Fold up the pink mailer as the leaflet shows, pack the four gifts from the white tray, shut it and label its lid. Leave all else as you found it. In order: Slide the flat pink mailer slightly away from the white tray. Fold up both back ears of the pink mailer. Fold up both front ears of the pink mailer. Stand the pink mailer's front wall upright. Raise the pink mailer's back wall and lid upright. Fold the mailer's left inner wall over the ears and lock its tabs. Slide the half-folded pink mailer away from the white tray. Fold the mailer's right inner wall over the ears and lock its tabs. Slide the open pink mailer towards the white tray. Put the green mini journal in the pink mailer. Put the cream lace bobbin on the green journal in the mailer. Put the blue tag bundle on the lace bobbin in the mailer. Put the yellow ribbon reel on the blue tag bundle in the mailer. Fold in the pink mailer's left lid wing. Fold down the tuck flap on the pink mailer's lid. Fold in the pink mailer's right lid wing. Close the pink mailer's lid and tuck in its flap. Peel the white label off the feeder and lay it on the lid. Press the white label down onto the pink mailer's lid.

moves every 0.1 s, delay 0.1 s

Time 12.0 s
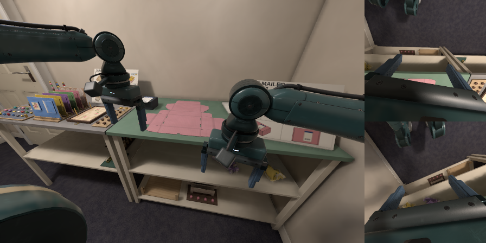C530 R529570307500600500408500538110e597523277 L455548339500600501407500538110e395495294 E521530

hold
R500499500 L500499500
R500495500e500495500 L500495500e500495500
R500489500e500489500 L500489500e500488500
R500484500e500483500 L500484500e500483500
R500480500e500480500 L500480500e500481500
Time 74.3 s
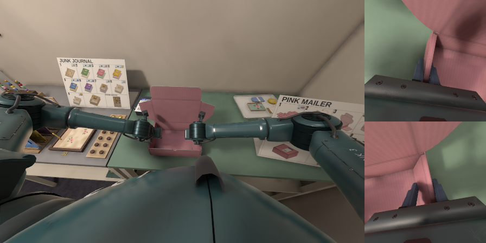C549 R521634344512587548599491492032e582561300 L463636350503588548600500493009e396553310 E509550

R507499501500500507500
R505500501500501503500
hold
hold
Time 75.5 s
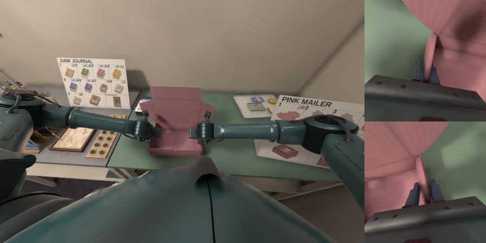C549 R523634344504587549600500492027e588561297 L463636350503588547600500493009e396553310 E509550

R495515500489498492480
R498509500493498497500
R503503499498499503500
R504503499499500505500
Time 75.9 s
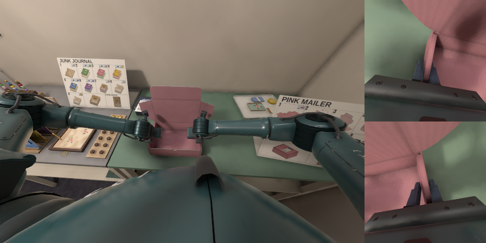C549 R522637345507591540600495495018e583561299 L463636350503588548600500494009e396553310 E509550

R503502499499500504500
hold
hold
R501502500
hold
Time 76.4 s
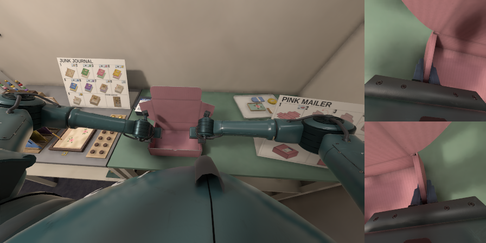C549 R523637345503592540600499495009e587561297 L463636350503588548600500493009e396553310 E509550

hold
R501505501502500499500
R501509503505500498500
R501512504506499498500
R501514504506499497497
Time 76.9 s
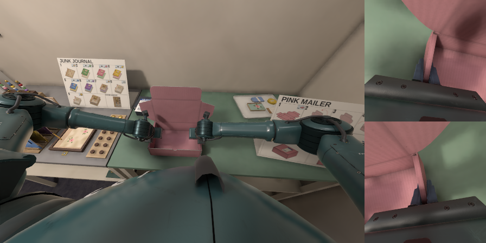C549 R523638346504589544600498494010e586562298 L463636350503588548600500494009e396553310 E509550

R502516502504499496500
R503518501502500494510
R504520501501500491500
R504522501501500489500
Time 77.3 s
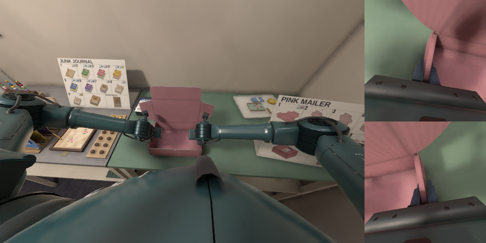C549 R523639346507588546600495495015e586563298 L463636350503588548600500494009e396553311 E509550

hold
R502519503505501496500
hold
hold
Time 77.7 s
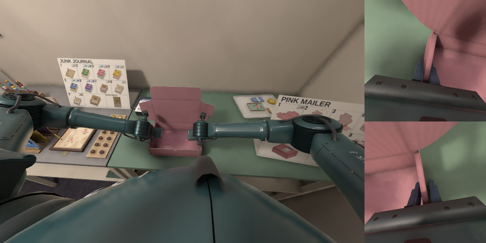C549 R524639346512590543599488498020e583562299 L463636350503588548600500494009e396553311 E509550

hold
R502517504
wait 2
R502520504507503496500e489509500
R503522504
R502523504507503496500
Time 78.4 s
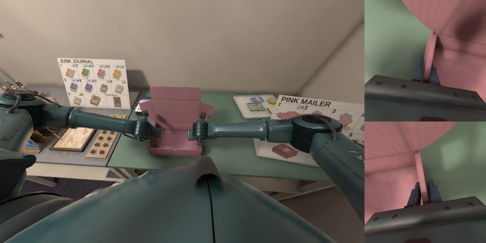C549 R524640346513590543599487498021e582562300 L463636351503588548600500494009e396553311 E509550

R502521504507503497530 L501503500501501500521
R501512504508503501500
R500502504508503505500 L500502500
R499492504508503507500 L499495500501499500500
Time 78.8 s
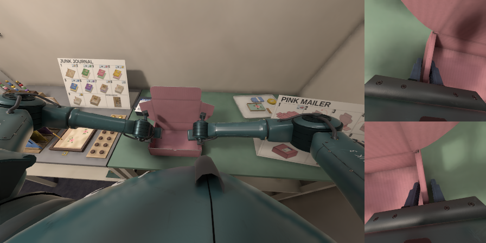C549 R524639345511590543599489498033e583561300 L463636350503588547600500493023e396553311 E509550

R498485504507503507500 L499489500501498500500
R498487502505502505500 L500490501
hold
hold
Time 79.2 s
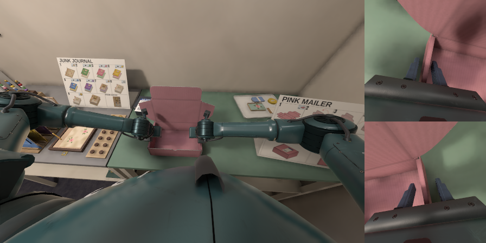C549 R523635346503588547600499495050e588561297 L463633350503588548600500495030e395552310 E509550

hold
hold
hold
hold
R500501500 L500500499
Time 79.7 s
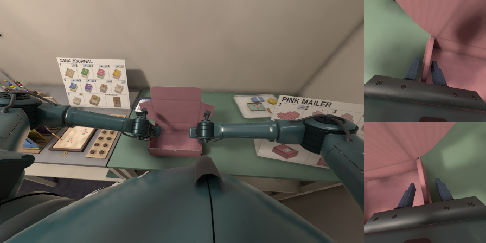C550 R523635346503587549600499494050e588561297 L463633350503588548600500495030e395552309 E509550

hold
hold
hold
R500501500500500500460 L500501500500500500477
R500501500500500500460
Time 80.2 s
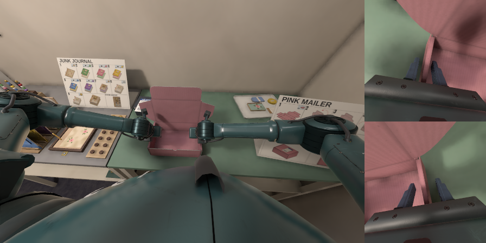C550 R523635346503587549600499494050e588561297 L463633349503588548600500495030e395552309 E509550

R500500500500500500462
hold
hold
hold
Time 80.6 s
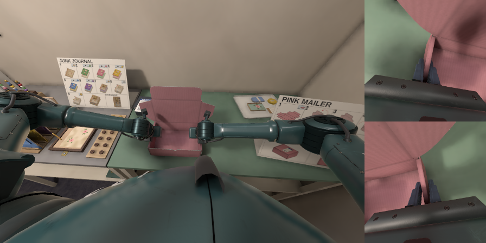C550 R523635346503587549600499495014e588561297 L463633349503588548600500495010e395552309 E509550

R500501500 L500500500500500500497
hold
R500501500500500500497
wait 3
R506501500 L507500500
R518501499 L519500499
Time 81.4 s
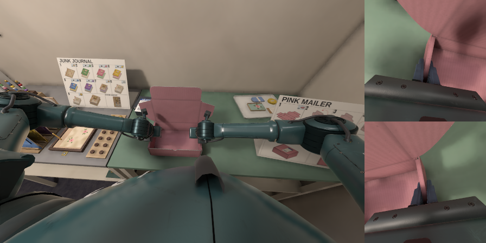C550 R523635346503587549600499494009e588561297 L463633349503588548600500495009e395552309 E509550

R526501499 L527500499
R528500499e522492490 L529500499e524506515
R528500499e522491490 L528501499e525505514
R528500499 L528500499e525506512
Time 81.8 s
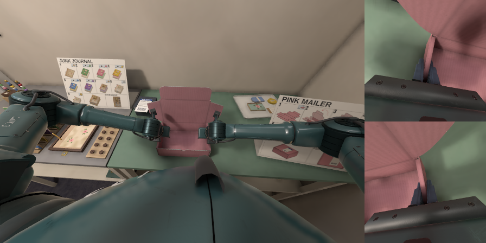C550 R536634345503587549600499494010e598558292 L476633349503588548600500495010e406554316 E509550

R528500499 L528500499e524507510
R528500499 L529500499e526506510
R521500499 L522500499
R509500500 L510500499
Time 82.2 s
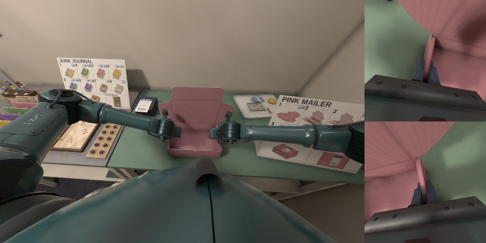C550 R547635344503587549600499494009e605556288 L486633348503588548600500495009e414557319 E509550

R501500500500500500521 L501500500500500500521
L500500500
hold
hold
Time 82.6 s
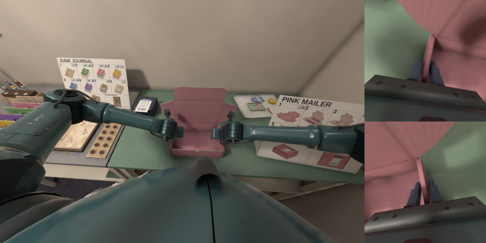C550 R548635344503587549600500495026e607555286 L488633348503588548600500495025e416557320 E509550

hold
hold
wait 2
R500481497499499500500 L500480498499500500500
R501462493498499500500 L499461495498500500500
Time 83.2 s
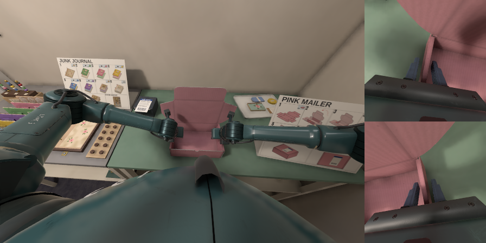C550 R548634344503588548600499495030e606555286 L488632348502588547600500495030e416557320 E509550

R507460489501496500500 L494456493500501500500
R515470485505492501500 L489462493503502500500e485478498
R527478485510488501500e535484461 L492478496e490486498
R536484485513485501500 L498494498
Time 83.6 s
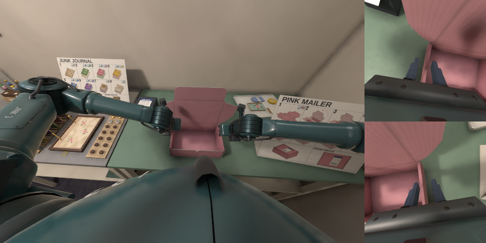C550 R553618339498585552600501504030e615547280 L485614345504587549600500493030e411548320 E509550

R540486485512486501500
R538488486510489501500
R523492491506494501500
hold
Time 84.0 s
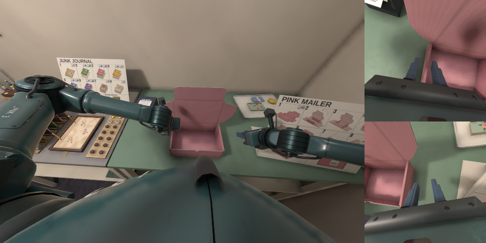C549 R569612332486575564598499522030e629542255 L485614345504587549600500493030e410547320 E509550

hold
hold
R501500500 L500499500
R501495500e500493501 L500494500e500494500
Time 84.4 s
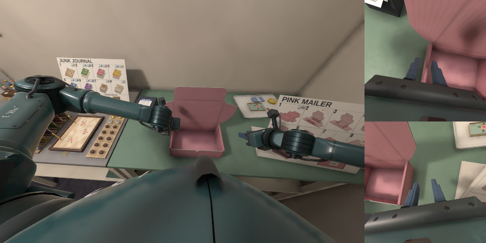C550 R569612332485575565597500523030e630542252 L485614345504587549600500493030e410547320 E509550

R500487500e500484502 L500487500e500486500
R499480500e500480501 L500480500e500481500
R500477500e500480499 L500477500e500479500
R500478500e500479500 L500478500e500479500
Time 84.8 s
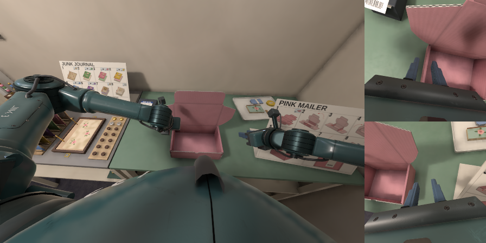C550 R569611332485575565597500523030e630542252 L485613345504587549600500493030e410548320 E509550

R500484500e499481502 L500484500e501482500
R500492500e499489501 L500492500e501490500
hold
L500501500
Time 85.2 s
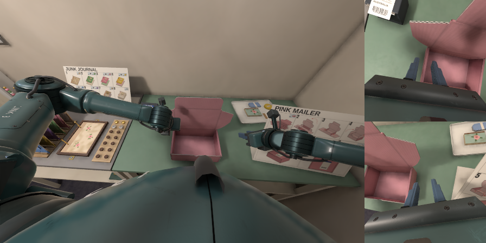C549 R569612332485575565597500523030e630541252 L485614345504587549600500493030e410548320 E509550

hold
hold
hold
B500499502
B499496505
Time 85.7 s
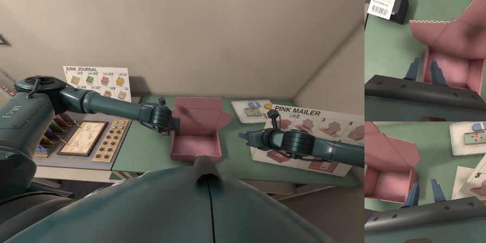C550 R569612332485575565597500523030e630541252 L485614345504587549600500493030e410548320 E509550

B497492510
B496489515
B495486520
B494483523
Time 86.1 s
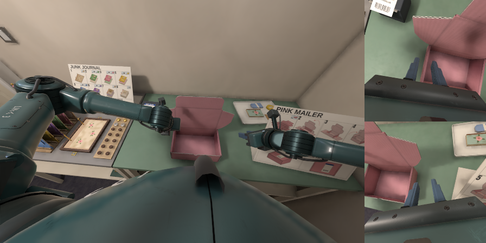C549 R569612332485575565597500523030e630541252 L485614345504587549600500493030e410548321 E509550

B493480527
B492477531
B491475535
B491472539
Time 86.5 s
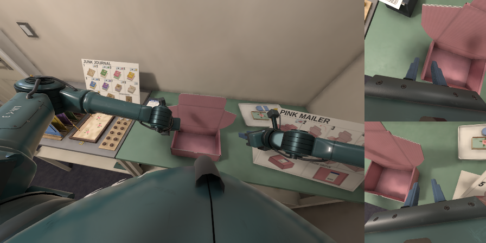C550 R569612332485575565597500523030e629541251 L485614345504587549600500493030e410548322 E509550

B490470542
B490468544
B489466546
B489464549
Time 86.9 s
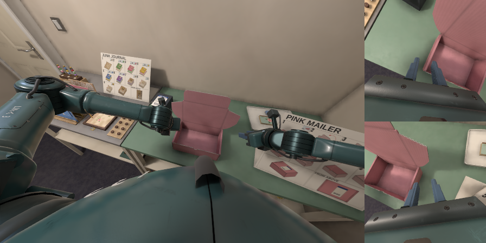C550 R569612332485575565597500523030e630541252 L485614345504587549600500493030e410548320 E509550

B488463551
B488462552
B488462552
B488462552
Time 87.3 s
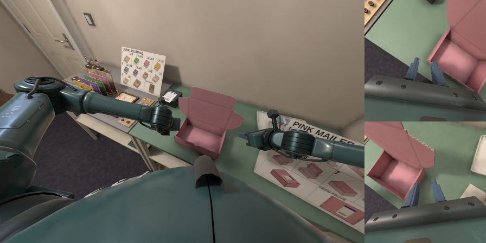C549 R569612332485575565597500523030e629541251 L485614345504587549600500493030e410548323 E509550

B488461553
B488461553
B488462552
B488463551
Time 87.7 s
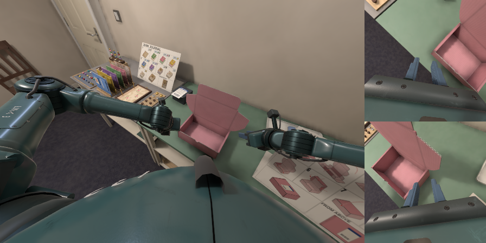C549 R569612332485575565597500523030e629541251 L485614345504587549600500493030e410548323 E509550

B488464550
B489465548
B489467545
B490469542
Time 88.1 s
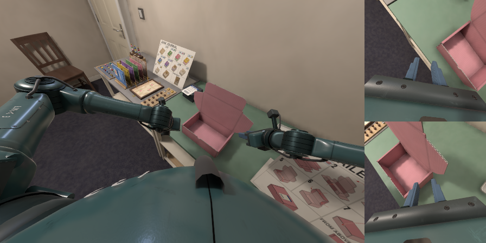C549 R569612332485575565597500523030e629541251 L485614345504587549600500493030e410548322 E509550

B490471540
B491473537
B492476534
B493479530
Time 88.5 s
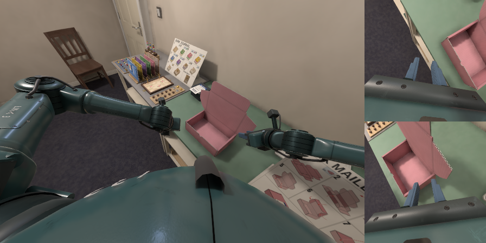C549 R569612332485575565597500523030e629541251 L485614345504587549600500493030e410548322 E509550

B494481526
B495484521
B495488517
B496491512
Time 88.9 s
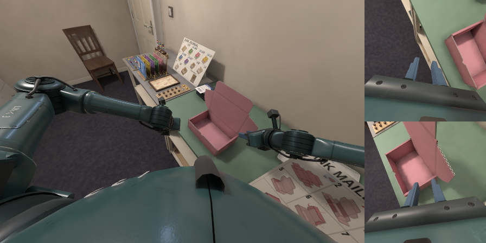C550 R569612332485575565597500523030e630541252 L485614345504587549600500493030e410548320 E509550

B498494508
hold
hold
hold
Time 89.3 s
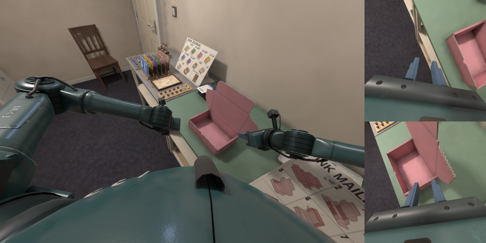C550 R569612332485575565597500523030e630541252 L485614345504587549600500493030e410548320 E509550

hold
hold
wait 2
E495500
E474498
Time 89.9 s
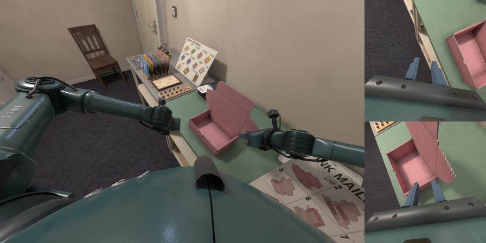C550 R569612332485575565597500523030e630541252 L485614345504587549600500493030e410548320 E509550

E443495
E410492
E387490
E381489
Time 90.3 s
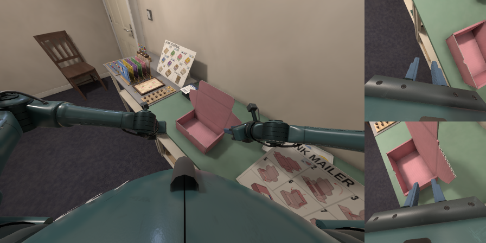C549 R548612344473575560591500542030e624542278 L463614340494587549599500513030e395548300 E498549

E394491
E423493
hold
hold
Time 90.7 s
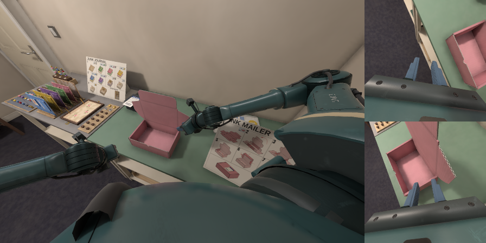C546 R494613354448575541562500578030e591542330 L420615312472587540582500557030e377548245 E471546

hold
hold
hold
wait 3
Re496492503
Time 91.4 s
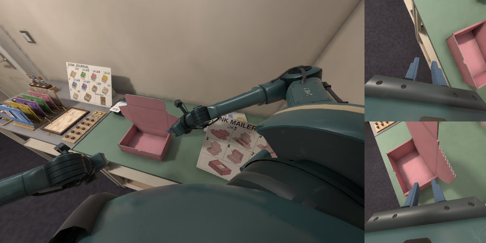C546 R486613354446575538557500582030e585542336 L415615306470587539579500562030e376549237 E467546

Re494486505
Re495488504
Re493487505
Re492488505
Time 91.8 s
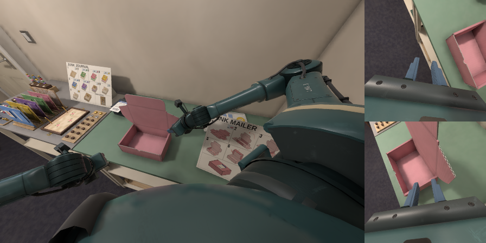C546 R486613354445575538557500582030e583538337 L415615306470587539579500562030e377549237 E467546

hold
hold
hold
hold
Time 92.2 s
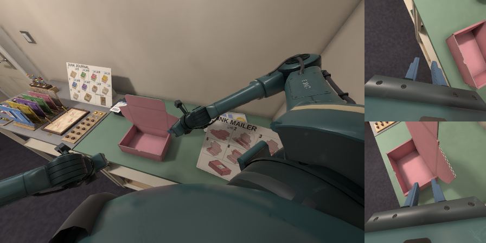C546 R486613354446575538557500582030e581536338 L415615306470587539579500562030e377549237 E467546

R510483504498496495540e513488492
R520465507497493490540
R525460508496491489540e527481481
R527463511495491489540e525494481
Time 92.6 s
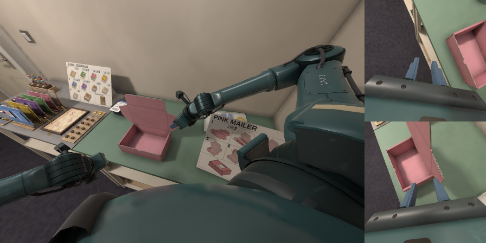C546 R492603356450581532551497586045e586530335 L415615306470587539579500562030e376548237 E467546

R529470516495491489538e521502484
R531478521495491489500e513501489
R531487525496491490500e508498493
R531495528497492491500
